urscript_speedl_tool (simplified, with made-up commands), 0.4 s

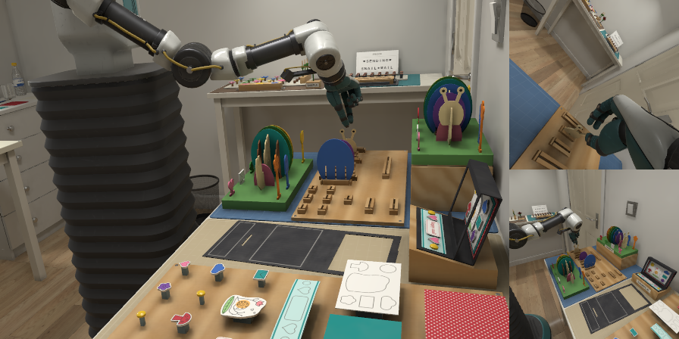R 213 288 1209, 26 96 -3, 29 -5 96, 13, tips 15 33 124, 24 61 125, 6 61 125, -10 40 66, -21 39 59. Base. Camera 383, -3 31 95, 100 9 0

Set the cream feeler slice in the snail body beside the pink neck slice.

speedl(in_tool([0.022, -0.004, 0.095, 0.03, 0.01, -0.01]), a=5)
rq_move(221)
set_thumb([0.000, 0.000, 0.000])
set_index([0.000, 0.000, 0.000])
set_middle([0.000, 0.000, 0.000])
set_ring([0.000, 0.000, 0.000])
set_little([0.000, 0.000, 0.000])
set_base([0.000, 0.000, 0.000])
